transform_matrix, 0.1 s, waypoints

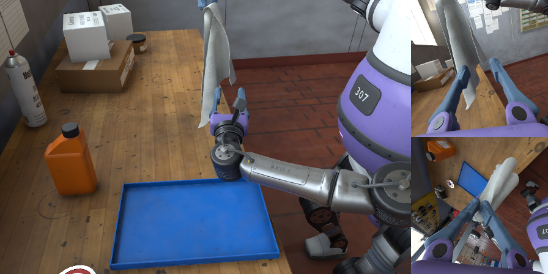R 582 -116 414, 24 41 -88, -93 -18 -33, 2. L 540 -2 221, -20 -95 22, -98 21 0, 42. Camera 709 722 645, -12 -79 -60, -99 15 0
right matrix: 0.291 -0.927 0.236 0.582 -0.894 -0.176 0.413 -0.116 -0.341 -0.331 -0.880 0.414; gripper: 0.002
left matrix: 0.048 -0.978 -0.201 0.540 0.216 0.206 -0.954 -0.002 0.975 0.003 0.221 0.221; gripper: 0.042

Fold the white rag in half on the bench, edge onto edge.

right matrix: 0.297 -0.924 0.239 0.582 -0.893 -0.181 0.411 -0.116 -0.337 -0.336 -0.880 0.414
left matrix: 0.047 -0.977 -0.206 0.535 0.211 0.211 -0.954 -0.018 0.976 0.002 0.216 0.226
